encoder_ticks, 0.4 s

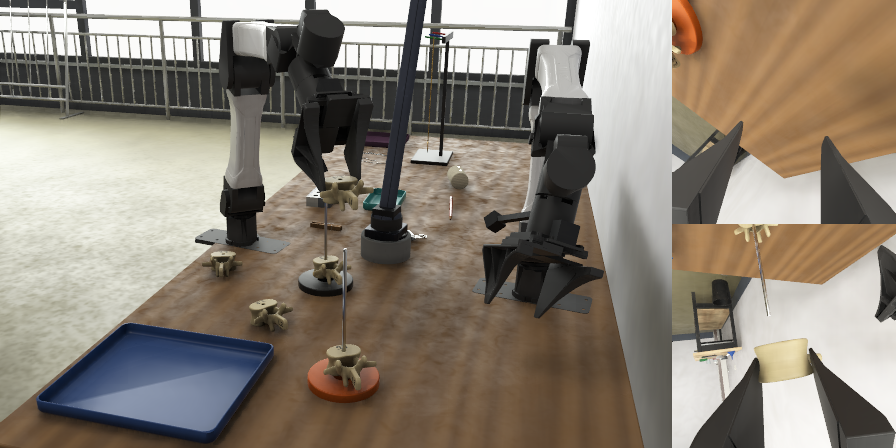R joints 49 12 76 34 94 3, 394 75 263, 60 60 -53, -71 71 0, 47. L joints -13 -18 125 45 80 25, 331 313 110, 49 -6 -87, -49 81 -33, 75. Camera 1216 448 538, -85 -39 -34, -42 91 1
2609,2188,2911,2435,3114,2077,47,1904,1847,3473,2556,2963,2333,75

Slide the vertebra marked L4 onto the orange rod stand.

2586,2333,2747,2453,3106,2074,43,1904,1847,3473,2556,2963,2333,75
